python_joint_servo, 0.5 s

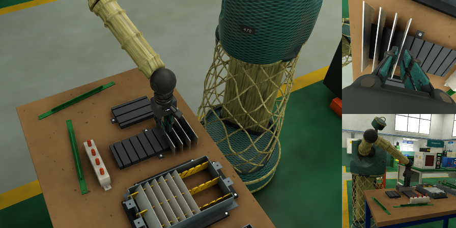R joints 114 39 51 119 96 61 17, 629 -139 84, -1 0 -100, 81 -58 -1, 18. Torso joints 702. Base. Camera 1397 291 1166, -58 -30 -76, -46 89 0
arm.servo_j([1.983, 0.679, 0.882, 2.072, 1.678, 1.062, 0.302])
arm.gripper.move(0.018)
torso.move(0.702)
base.move(0.000, 0.000, 0.000)

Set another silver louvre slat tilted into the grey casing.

arm.servo_j([1.959, 0.668, 0.863, 2.070, 1.633, 1.035, 0.328])
